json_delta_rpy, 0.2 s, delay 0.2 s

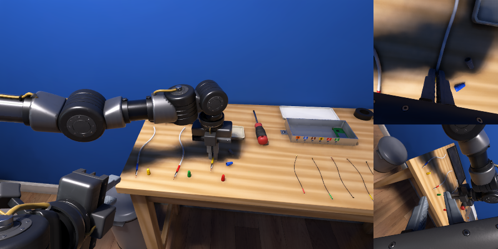R 540 195 186, 0 82 -57, 17 57 81, 30. L 720 472 15, 7 -1 -100, 99 -9 7, 5. Camera 721 -33 526, -12 78 -61, 99 13 -4

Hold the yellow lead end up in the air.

{"left": {"position": {"x": 4.1, "y": 1.8, "z": 37.2}, "rotation": {"roll": 0.5, "pitch": -1.7, "yaw": -1.1}, "grip": 0.00}}
